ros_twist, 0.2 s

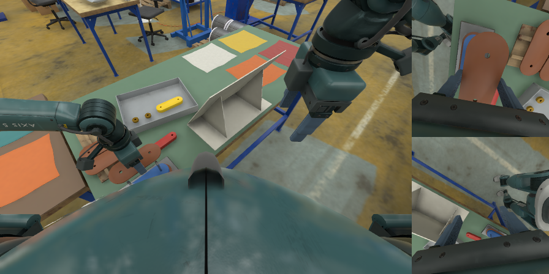R 314 -173 1183, 1 0 -100, -100 4 -1, 80. L 320 222 968, 0 0 -100, 74 68 0, 71. Base. Head 0 55. Camera 101 0 1420, 57 0 -82, 0 -100 0

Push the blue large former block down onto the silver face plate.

right_twist: {linear: {x: 0.000, y: 0.000, z: 0.000}, angular: {x: 0.00, y: 0.00, z: 0.00}}
right_gripper: {position: 0.080}
left_twist: {linear: {x: -0.052, y: -0.048, z: -0.014}, angular: {x: 0.00, y: 0.00, z: 0.00}}
left_gripper: {position: 0.061}
cmd_vel: {linear: {x: 0.000, y: 0.000}, angular: {z: 0.00}}
head: {pan: 0.00, tilt: 0.00}
